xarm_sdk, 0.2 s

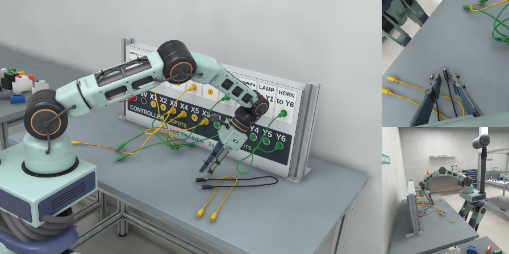R 467 -247 44, -32 39 -86, 77 64 0, 28. Base. Camera -715 -863 796, 79 46 -41, 52 -85 6
arm.set_servo_cartesian([466.7, -246.9, 44.5, 179.8, -30.4, 130.0])
arm.set_gripper_position(170)
base.move(0.0, 0.0, 0.0)

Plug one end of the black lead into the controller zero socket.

arm.set_servo_cartesian([464.7, -243.8, 40.7, 179.5, -30.4, 130.7])
base.move(0.2, -0.1, 0.0)
